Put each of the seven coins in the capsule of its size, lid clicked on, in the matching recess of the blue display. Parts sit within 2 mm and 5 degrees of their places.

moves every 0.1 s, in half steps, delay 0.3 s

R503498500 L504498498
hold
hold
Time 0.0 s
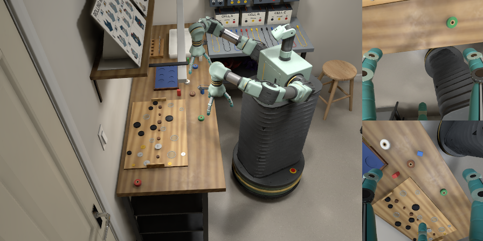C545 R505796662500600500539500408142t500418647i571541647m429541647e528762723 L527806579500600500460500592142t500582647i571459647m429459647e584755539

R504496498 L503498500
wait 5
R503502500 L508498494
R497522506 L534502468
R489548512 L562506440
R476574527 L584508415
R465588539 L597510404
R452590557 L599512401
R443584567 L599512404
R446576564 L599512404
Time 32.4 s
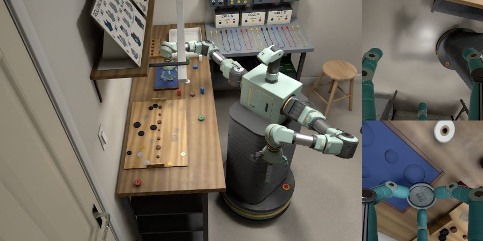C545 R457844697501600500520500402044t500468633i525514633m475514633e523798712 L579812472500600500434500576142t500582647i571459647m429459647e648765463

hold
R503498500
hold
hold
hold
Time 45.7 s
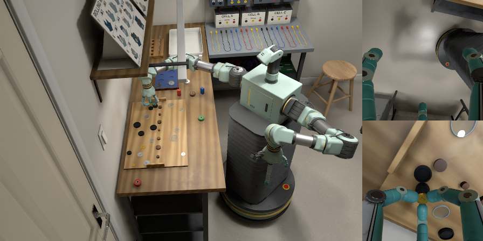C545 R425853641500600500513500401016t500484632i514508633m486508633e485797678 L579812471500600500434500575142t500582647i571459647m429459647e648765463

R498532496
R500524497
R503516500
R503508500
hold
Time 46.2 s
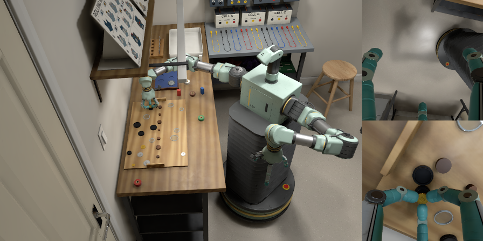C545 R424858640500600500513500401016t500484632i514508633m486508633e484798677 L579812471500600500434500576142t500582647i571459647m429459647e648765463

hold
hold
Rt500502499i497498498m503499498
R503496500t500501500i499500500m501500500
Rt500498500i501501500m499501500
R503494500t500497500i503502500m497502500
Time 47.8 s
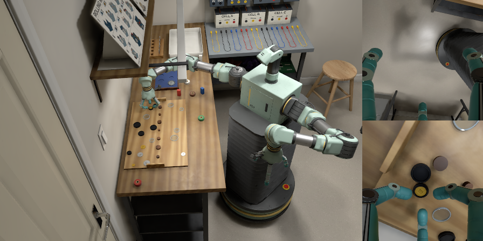C545 R424855638500600500513500401039t500472633i524514633m476514633e484798676 L579812472500600500434500576142t500582647i571459647m429459647e648765463

R512494369
R512496369500504500500
R514496370
R515496369500504500500
R515496369
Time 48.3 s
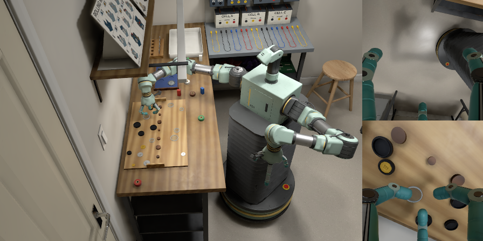C545 R426851617500600500511500401040t500472633i524514633m476514633e478797664 L579812471500600500434500576142t500582647i571459647m429459647e648765463

R514498367
R512500369500502500500
R511502373499504501500
R512510390
R509518414499504501500
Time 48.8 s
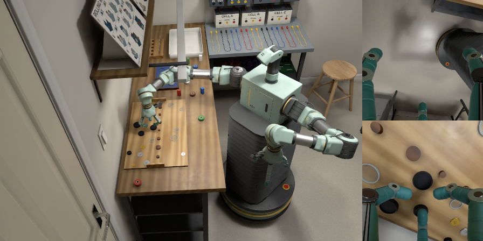C545 R428851591500600500508500400040t500472633i524514633m476514633e472797645 L579812471500600500434500575142t500582647i571459647m429459647e648765463

R507518447
hold
hold
hold
hold
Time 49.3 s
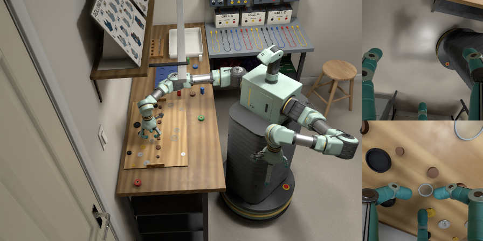C545 R430853571500600500506500400040t500472633i524514633m476514633e471799627 L579812471500600500434500576142t500582647i571459647m429459647e648765463

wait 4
R502498504
hold
hold
hold
R503514500
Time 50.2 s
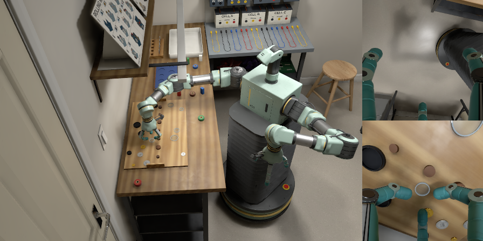C545 R430854569500600500506500400040t500472633i524514633m476514633e471799626 L579812471500600500434500575142t500582647i571459647m429459647e648765463

R503528500
R503538500
R501534501
R501524501
R501516501
hold
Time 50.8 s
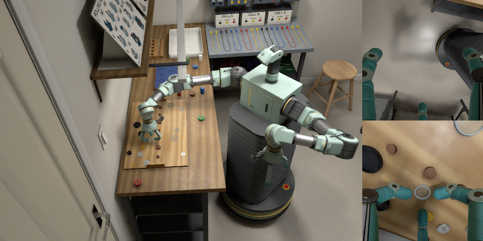C545 R430858569500600500506500400040t500472633i524514633m476514633e471801626 L579812471500600500434500576142t500582647i571459647m429459647e648765463

R501502501
hold
hold
Rt500507500i496497500m504498500
hold
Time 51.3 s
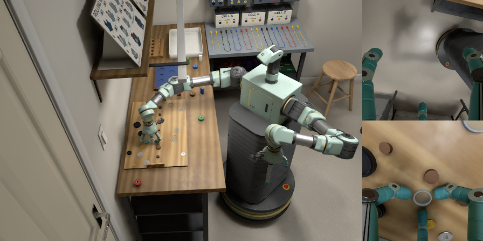C545 R430862569500600500506500400040t500472633i524514633m476514633e471804626 L579812471500600500434500576142t500582647i571459647m429459647e648765463

Ri496498500m504498500
Rt500503500i495498500m504497500
Ri495498500m504497500
Rt500502500i496497500m504497500
Rt500499499i498499498m502499498
Rt500502497i495497496m505498496
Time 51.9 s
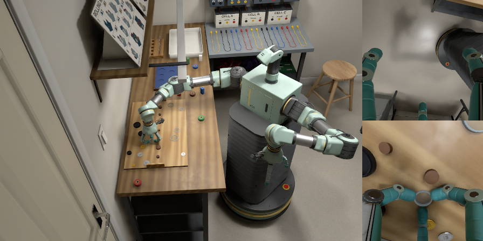C545 R430862569500600500506500400028t500479633i519511633m480511633e471804626 L579812471500600500434500575142t500582647i571459647m429459647e648765463

Rt500502498
R501494501t500504499i495497498m505498498
R501490501t500504498i494497497m506497497
R501482501t500505498i493497497m507497497
R502470507t500505497i492496496m507496496
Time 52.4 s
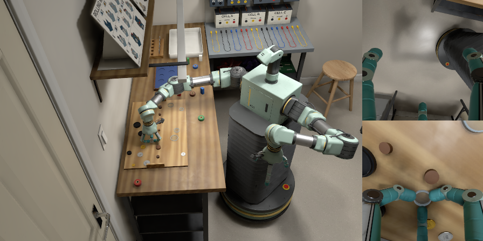C545 R430862569500600500506500400025t500479632i518510632m482510632e471804626 L579812471500600500434500575142t500582647i571459647m429459647e648765463

R501452517
R500444543t500506496i491495494m509495495
R496448577
R495462605500498500500
R493478625
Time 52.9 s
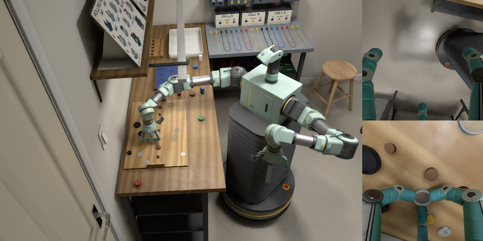C545 R430859569500600500506500400025t500480632i518510633m482510632e471802627 L579812471500600500434500575142t500582647i571459647m429459647e648765463

R492488632
R492494635
R493496634
R493498634
R492498632
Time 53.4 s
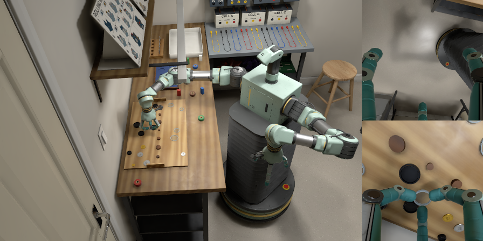C545 R428851588500600500507500400025t500480632i518510633m482510633e472798644 L579812471500600500434500576142t500582647i571459647m429459647e648765463

R492498632501498499500
R492498632
R493496634
R493500625
R495504608
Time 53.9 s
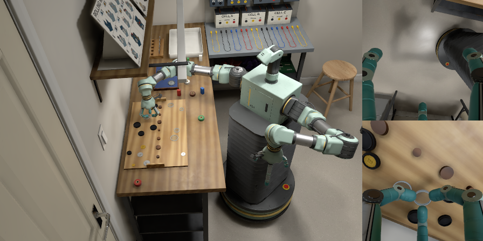C545 R426851615500600500507500400025t500480632i518510633m482510633e477797663 L579812471500600500434500575142t500582647i571459647m429459647e648765463

R497506578
R500504545
Ri490494494m509494495
hold
hold
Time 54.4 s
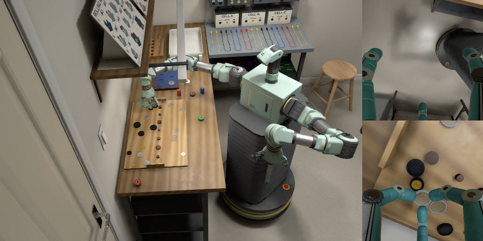C545 R424852638501600500508500400025t500480632i518510633m482510633e483797676 L579812472500600500434500575142t500582647i571459647m429459647e648765463

R503496500
hold
hold
R503496497
hold
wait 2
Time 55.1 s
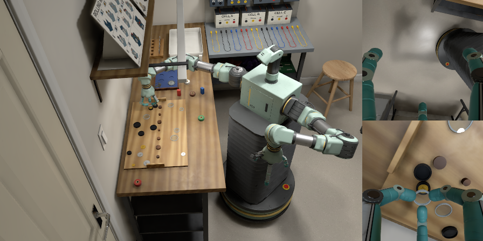C545 R424852640501600500508500400025t500479632i518510633m482510633e484797677 L579812471500600500434500576142t500582647i571459647m429459647e648765463

hold
R504512498
R506526500
R506534500
R504530501
R503522500
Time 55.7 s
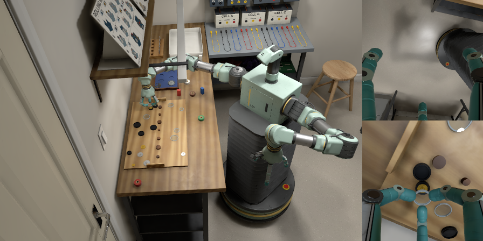C545 R424853640501600500508500400025t500479632i518510633m482510633e484797676 L579812471500600500434500576142t500582647i571459647m429459647e648765463

R503516500
R503514500
R503514500
R503514500
R503520500
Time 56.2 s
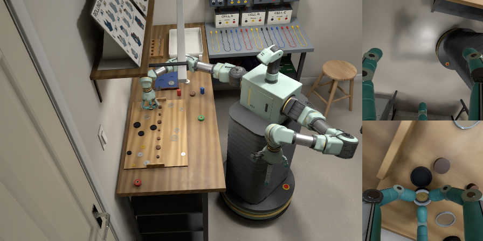C545 R424859640501600500508500400025t500479632i518510633m482509633e484799677 L579812471500600500434500575142t500582647i571459647m429459647e648765463

R501520501500498500500
hold
Rm510496495
R503516503
hold
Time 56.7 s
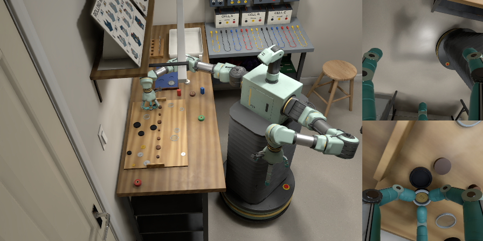C545 R424860640499600500508500400025t500478632i518509632m482509632e484800677 L579812471500600500434500576142t500582647i571459647m429459647e648765463

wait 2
R503504503
R503496503
R501490501
R501484501
R501478501
R504468501
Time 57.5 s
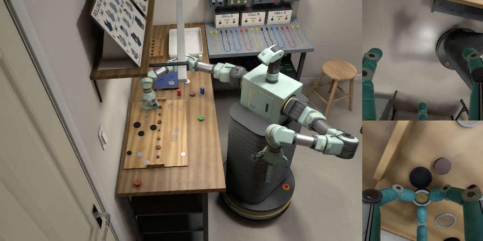C545 R424860640500600500508500400025t500479632i518509632m482509632e484800677 L579812471500600500434500575142t500582647i571459647m429459647e648765463

R504450504
R505430512
R509414535
R513406563
R518418594
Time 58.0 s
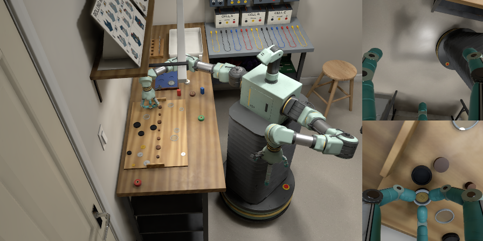C545 R424857640500600500509500400025t500479632i518509633m482510633e484798677 L579812471500600500434500575142t500582647i571459647m429459647e648765463

R522436616
R526460630
R526478636
R526490639
R528494640
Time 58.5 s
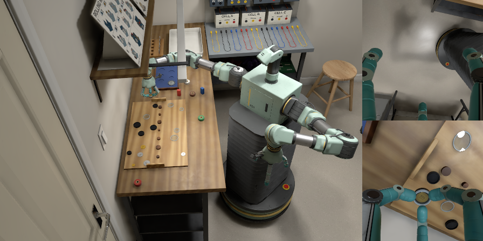C545 R426841653500600500509500400025t500479632i518509633m482510633e489794683 L579812471500600500434500576142t500582647i571459647m429459647e648765463

R528494640
R528494640t500507497i489495493m510494494
R528496640
R528498640
R528502640
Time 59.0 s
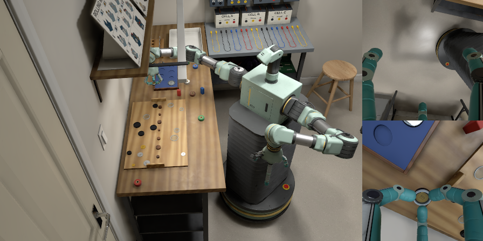C545 R431838680500600500509500400025t500479632i518509633m482510633e498795694 L579812471500600500434500576142t500582647i571459647m429459647e648765463

R528508637503500500500
R527524634
R525540625
R521556597
R515562564
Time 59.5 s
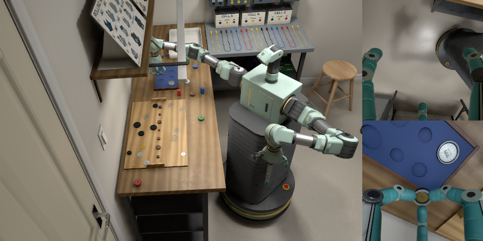C545 R435838705500600499509499400025t500479633i518509633m482509633e503796699 L579812471500600500434500576142t500582647i571459647m429459647e648765463

R508548534
hold
hold
hold
R504496501
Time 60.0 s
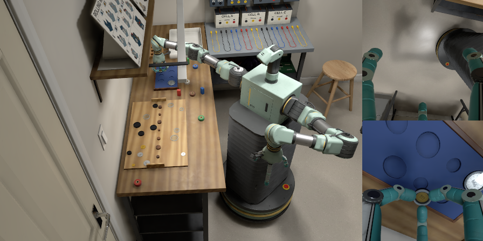C545 R439849726501600500509500400025t500479633i518509633m482509633e503796699 L579812472500600500434500576142t500582647i571459647m429459647e648765463

hold
R504506501
R506524500
R506536500
R506536500
R504526501
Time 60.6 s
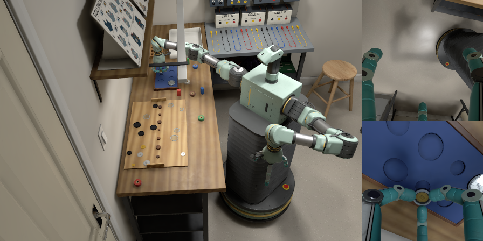C545 R439851727501600501509501400025t500479633i518509633m482509633e503796699 L579812471500600500434500575142t500582647i571459647m429459647e648765463

R504518501
R504514501
R503512500
R503508500
hold
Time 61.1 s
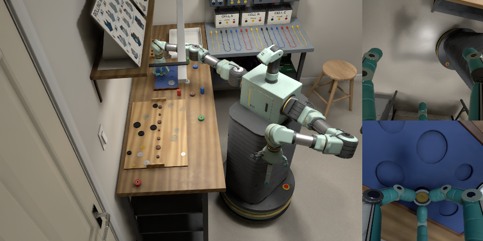C545 R439857727501600501509501400025t500479633i518509633m482509633e504798700 L579812471500600500434500576142t500582647i571459647m429459647e648765463

hold
hold
Rt500505497i493496496m508496495
R504498501t500502499i497499499m503499499
Rt500499500i501500500m499500500
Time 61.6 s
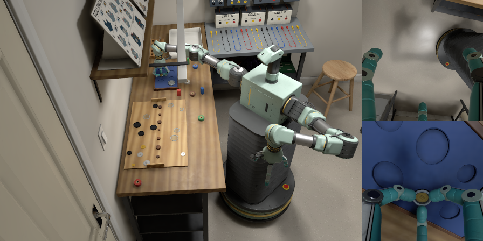C545 R439859727500600501509501400025t500479633i517510632m481509633e504798700 L579812471500600500434500575142t500582647i571459647m429459647e648765463

Rt500497500i502501500m498501500
Rt500496500i503502500m497502500
R503496500t500495500i504503500m496502500
R503492500t500494500i507504500m493505500
R501486499
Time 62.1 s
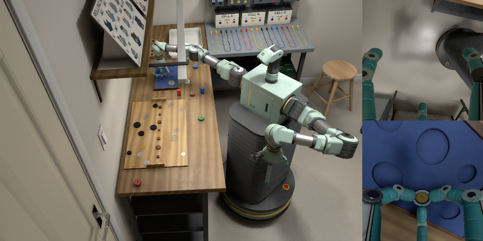C545 R439859727500600501509501400026t500479633i517510632m481509633e504798700 L579812471500600500434500575142t500582647i571459647m429459647e648765463

R501474499m497503500
R501464499
R503468500
hold
hold
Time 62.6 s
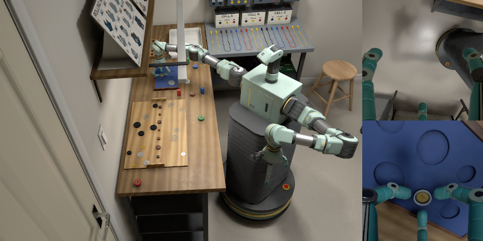C545 R439858727501600501509501400043t500471633i525514632m474514632e504798700 L579812471500600500434500576142t500582647i571459647m429459647e648765463

R503494500
hold
hold
R504468493t500502500i496498500m504498500
R506440481500498500500
R511416451500496500500t500502500i499500500m501500500
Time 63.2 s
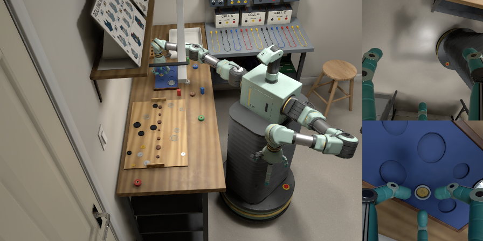C545 R439854727500600501509501400043t500471633i526515632m474515632e504797700 L579812471500600500434500575142t500582647i571459647m429459647e648765463

R517412421t500504499i498499499m502499499
R524428390500496500500t500502500i499499500m501499500
R528450370500494500500t500501499i497498499m504498499
R532474357t500503498i493496497m507496497
R533488352499494499500t500500501i500500501m500500501
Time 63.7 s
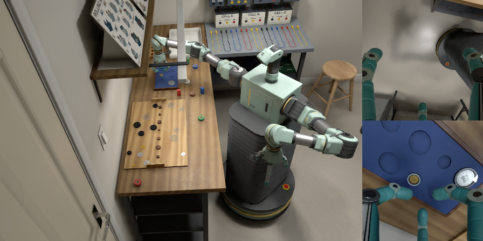C545 R440843719500600501510501401036t500474632i522513632m477513632e507795702 L579812471500600500434500576142t500582647i571459647m429459647e648765463

R533496349t500499501
R533498349497496497500i504502502
R534498348496494499500
R533498349497494500500e470510479 Le497498500
R533498349
